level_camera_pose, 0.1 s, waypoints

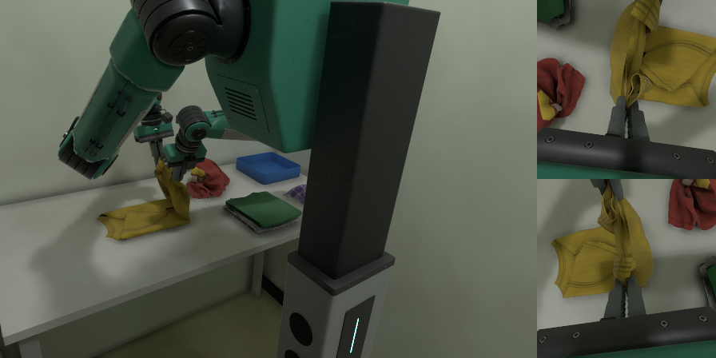R -230 441 1023, -28 89 37, 78 0 62, 5. L -311 438 1127, 19 98 -7, -77 10 -62, 5. Base. Camera 603, 3 38 92, 100 -9 0
R442610506472589537578500562005 L422610532519598493423510438005 B500500500

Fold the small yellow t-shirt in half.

R439611503475591533578499562000 L419611529520598494423512437000
